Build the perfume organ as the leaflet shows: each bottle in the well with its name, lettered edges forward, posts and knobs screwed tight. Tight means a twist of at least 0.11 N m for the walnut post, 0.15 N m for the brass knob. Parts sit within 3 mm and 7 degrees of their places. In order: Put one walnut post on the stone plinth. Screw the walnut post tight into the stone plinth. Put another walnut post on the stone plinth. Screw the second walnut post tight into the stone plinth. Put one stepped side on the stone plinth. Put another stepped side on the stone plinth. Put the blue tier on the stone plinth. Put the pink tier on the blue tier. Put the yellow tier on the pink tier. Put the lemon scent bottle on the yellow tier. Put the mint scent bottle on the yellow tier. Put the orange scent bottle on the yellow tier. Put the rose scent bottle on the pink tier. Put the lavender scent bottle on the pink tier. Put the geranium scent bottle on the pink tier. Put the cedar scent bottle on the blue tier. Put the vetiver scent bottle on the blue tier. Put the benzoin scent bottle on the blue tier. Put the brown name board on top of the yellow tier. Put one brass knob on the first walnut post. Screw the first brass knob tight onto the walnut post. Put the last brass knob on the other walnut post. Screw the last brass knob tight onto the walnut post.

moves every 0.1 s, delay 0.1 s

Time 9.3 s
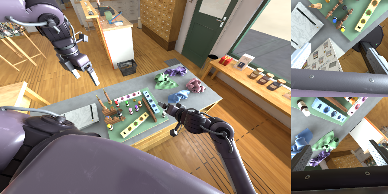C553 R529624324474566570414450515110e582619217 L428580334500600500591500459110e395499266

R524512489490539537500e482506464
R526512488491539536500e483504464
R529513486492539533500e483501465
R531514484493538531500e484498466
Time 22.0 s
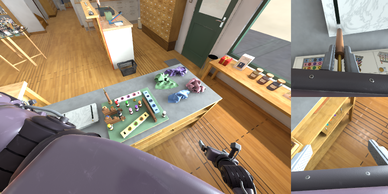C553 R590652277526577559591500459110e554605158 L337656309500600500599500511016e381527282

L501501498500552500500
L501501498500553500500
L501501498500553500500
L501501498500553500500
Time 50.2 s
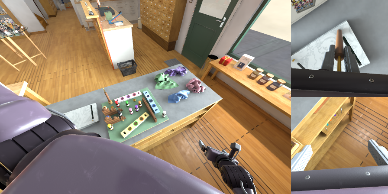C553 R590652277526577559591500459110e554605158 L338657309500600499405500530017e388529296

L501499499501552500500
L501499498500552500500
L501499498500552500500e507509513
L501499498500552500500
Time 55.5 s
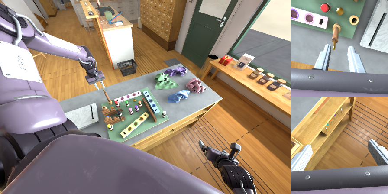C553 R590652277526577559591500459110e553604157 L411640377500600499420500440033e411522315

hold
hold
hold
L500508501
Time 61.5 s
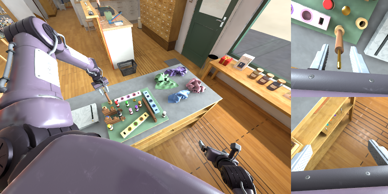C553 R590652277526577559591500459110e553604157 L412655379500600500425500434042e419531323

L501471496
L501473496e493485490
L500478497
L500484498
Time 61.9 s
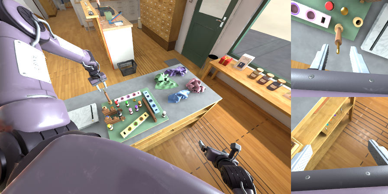C553 R590652277526577559591500459110e553604157 L412643378500600500425500434042e417522319

L500492498
L501497498
hold
hold
L501491499
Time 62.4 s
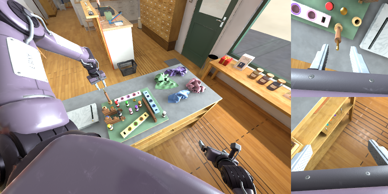C553 R590652277526577559591500459110e553604157 L412640378500600500425500434042e416520317

L501482499
L501476499
L500475498e497489492
L500477498e495492492
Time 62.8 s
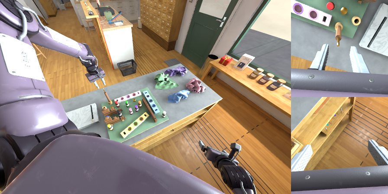C553 R590652277526577559591500459110e553604157 L412634378500600500425500434042e416516315

L500482499e497494494
L501490499
hold
hold
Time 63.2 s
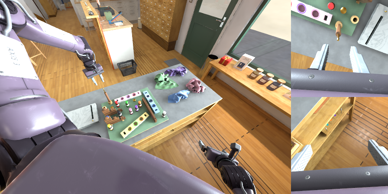C553 R590652277526577559591500459110e554604157 L412627378500600500425500434042e414513312

hold
L500499498
L499498498
L497497499501499500500
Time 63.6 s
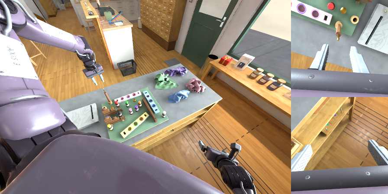C553 R590652277526577559591500459110e553604157 L412627378500600500425500434042e414513312

L494495500502498500500
L490493501502497500500
L487491501503496500500
L484489501504495500500
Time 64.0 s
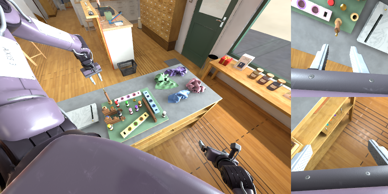C553 R590652277526577559591500459110e553604157 L409625379500600502427502432042e413513311

L481488500504494500500
L478488499504493500500
L476488499504492500500e485501488
L475488498504491500500e482503487
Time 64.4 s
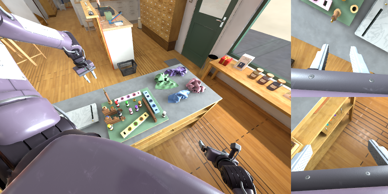C553 R590652277526577559591500459110e554604157 L400620380500600508434506425042e408511306

L473489496504491499500e482503485
L473491494505490499500e482504484
L474493492504490498500e481506483
L475495490504490497500e481508484
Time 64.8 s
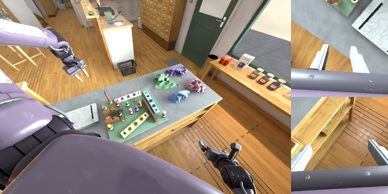C553 R590652277526577559591500459110e554604157 L388616378500599515446513417042e399512299

L476499490503489497500e481511484
L479503488503489497500e481514485
L483506488502490496500e481516485
L488510488502491495500e482519486
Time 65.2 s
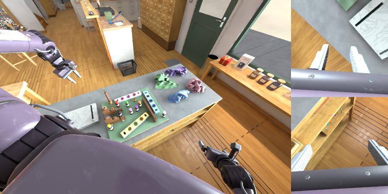C553 R590652277526577559591500459110e554605157 L377617374502598520461519410042e391517291

L492513488501492495500e484521488
L498516489500492495500e485524490
L504518491500493494500e487526494
L510520493499495494500e489527495
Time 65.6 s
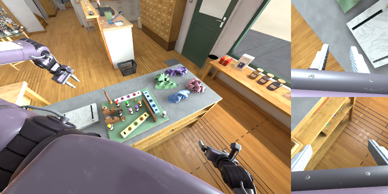C553 R590652277526577559591500459110e554605158 L375623370508597522475523406042e383526285

L516520496499496494500e491529498
L522519498499497494500e494527501
L526517501498499494500e497526505
L531515503498501494500e499527508
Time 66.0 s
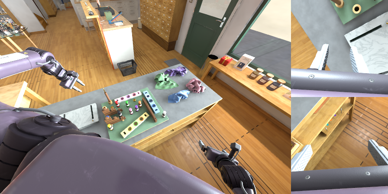C553 R590652277526577559591500459110e554605158 L383633369516597521482523404042e379538284

L535512506498502495500e502526512
L537509508498503496500e504522515
L538506509499504496500e507518515
L537502509499504497500
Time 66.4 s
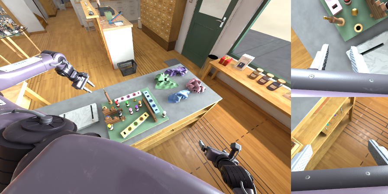C553 R590652277526577559591500459110e554605157 L398638373524596517481522404042e380549288

L534500508498504499500
L529500505497504500500e510513517
L524499503496503501500e510506518
L519498502496502503500e511501516
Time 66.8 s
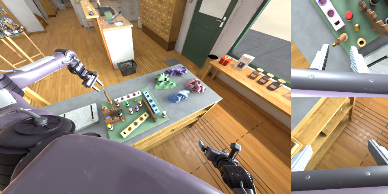C553 R590653277526577559591500459110e554605157 L412639376527596512475519405042e384556295

L516496502497502504500e510499516
L513494502497502504500e510495515
L510492502497502505500e512495514
L508490503498502505500e510494514
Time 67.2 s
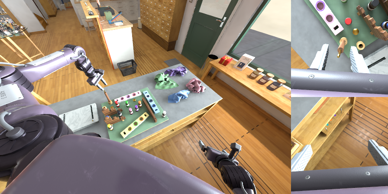C553 R590652277526577559591500459110e554604157 L418637377521598506471512405042e388554302

L506489503498501505500e510494514
L503487504499501505500e509493511
L501488503499501506500e509492510
L499488502499501506500e509492509
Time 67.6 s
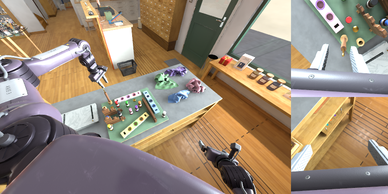C553 R590652277526577559591500459110e554604157 L420633380514599503469507405042e392552307

L496488502499501505500e506493507
L492490500499501505500e504492504
L490492498499501505500e503494503
L489494497499500504500e503493502
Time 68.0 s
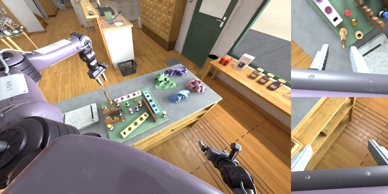C553 R590652277526577559591500459110e554604157 L417628381506600501467503406042e395548310

L489496497499500504500
L491496498
L495497498500500502500
L497498498
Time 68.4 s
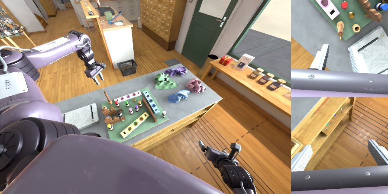C553 R590652277526577559591500459110e554604157 L412627380501600500467500406042e395546310

L500498498
hold
hold
L501501498500501500490
L500509498
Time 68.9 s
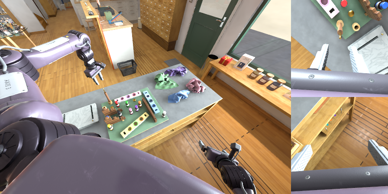C553 R590652277526577559591500459110e554604157 L412627380500600500467500406042e395546310

L500518498e503500503
L500525498e503500503
L501528498
L500530497
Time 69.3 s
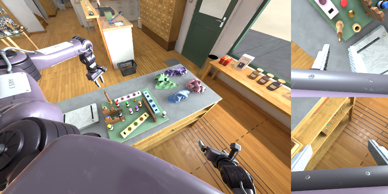C553 R590653277526577559591500459110e554604157 L412635380500600500466500406031e396547311

L500530498
L500530498
L500529499
L500528499
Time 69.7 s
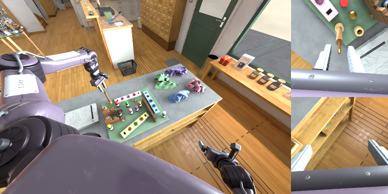C553 R590652277526577559591500459110e554604157 L412649379500600500466500406032e398551313

L501526498
L501521498
L500515498
L501507498
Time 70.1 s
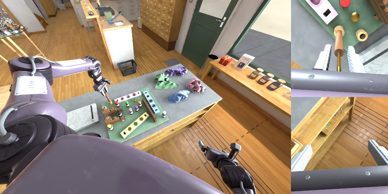C553 R590652277526577559591500459110e554604157 L412661379500600500466500406032e401555315

hold
L500498499
L500498499500500501468
hold
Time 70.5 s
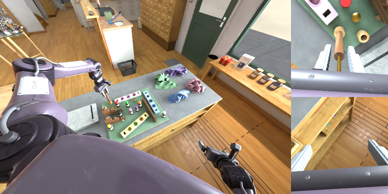C553 R590652277526577559591500459110e554604157 L412663379500600500466500406032e401556315

L500499498500500500500
hold
hold
hold
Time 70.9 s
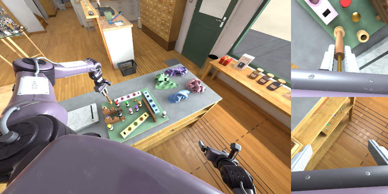C553 R590652277526577559591500459110e554604157 L412663379500600500466500406017e401556315

hold
hold
L501489499
L501479499
L500472498
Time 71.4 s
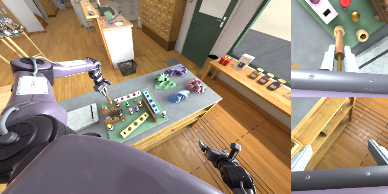C553 R590652277526577559591500459110e554604157 L412660379500600500466500406017e401555315

L499469497500498500500
L497470492500493500500
L493473485500487500500
L488479479500480500500
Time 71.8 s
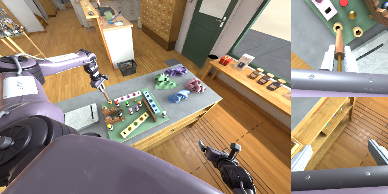C553 R590653277526577559591500459110e553604157 L410647377500600500473500404017e396551311

L484484473500475500500
L483488470500473500500
L483491469499473500500
L484495469499473500500
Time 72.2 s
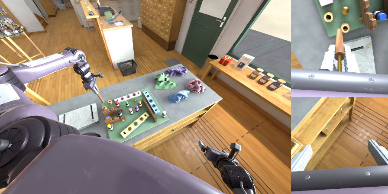C553 R590652277526577559591500459110e554604157 L404641366500600500511500401017e386551299

L484499469500473500500
L484503469500473500500
L485507469500473500500e489508471
L486510470500473500500
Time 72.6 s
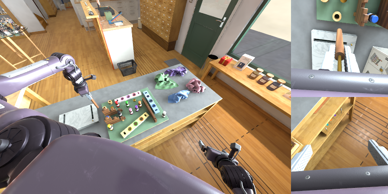C553 R590652277526577559591500459110e554604157 L396642353500600500551500414017e379553286

L487512471500474499500
L487513471500474500500e493497477
L489514472500475500500e495496480
L491512476500478500500
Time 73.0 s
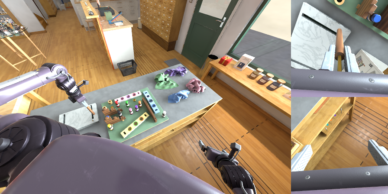C553 R590652277526577559591500459110e554605158 L390648340500600500581500441017e375555274

L493510481500482500500
L495508485500487500500
L497505490500491500500
L498501494500495500500
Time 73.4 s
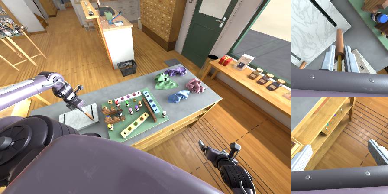C553 R590653277526577559591500459110e554605158 L387653333500600500593500463017e374555267

hold
L501499499
hold
hold
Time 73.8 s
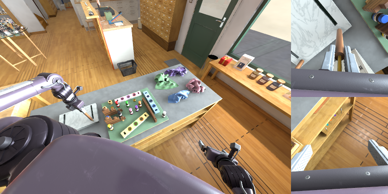C553 R590653277526577559591500459110e554605158 L387653332500600500594500466017e374555266

L501501498
L501503498
L501503498
L502503498
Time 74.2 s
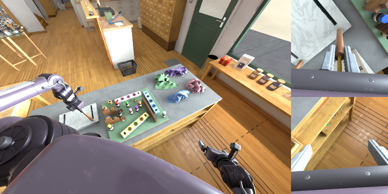C553 R590653277526577559591500459110e554605158 L387654332500600500594500466017e374555267

L502504498501500499500
L501504498
L500504498500500500500
L500504499
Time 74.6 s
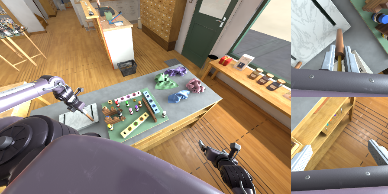C553 R590653277526577559591500459110e554605158 L387656332501600500594500466017e374555267

L501504499
L501503499
L501502499
hold
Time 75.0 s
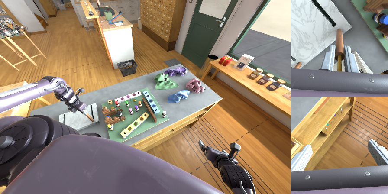C553 R590653277526577559591500459110e554605158 L387658332500600500594500466017e374555268

L500499499
hold
L501499499
hold
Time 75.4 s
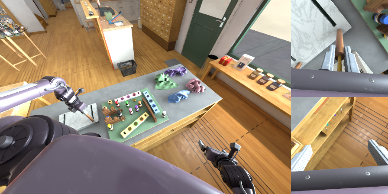C553 R590653277526577559591500459110e554605158 L387658332500600500594500466017e374555268

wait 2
L501499499500522500500
L501499499501544500500
L501499499501550500500
L501499499500551500500e501497503
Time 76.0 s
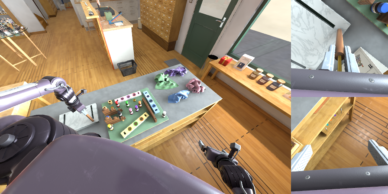C553 R590653277526577559591500459110e554605158 L387658332500600500578500437017e374554268

L501499499501551500500
L501499498501551500500
L501499499501552500500e500497502
L501499499501552500500
